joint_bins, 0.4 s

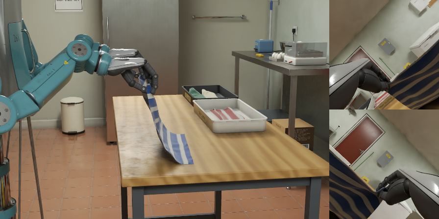R joints 11 18 -31 125 -21 -64 39, 491 -137 214, 57 1 -82, 82 2 57, 0, tips 18 43 122, 28 50 125, 5 50 123. L joints 11 20 -32 126 -21 -64 41, 490 145 214, 57 -1 -82, -82 2 -57, 0, tips 13 -42 125, 21 -50 126, 5 -51 125. Torso joints 458. Base. Camera 366 -1428 437, 12 97 -21, 99 -13 -1

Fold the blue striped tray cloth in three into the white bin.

158 124 132 134 150 99 114 0 128 129 128 128 128 128 128 127 129 157 123 134 134 153 101 110 0 128 128 128 128 128 128 128 128 128 128 128 128 128
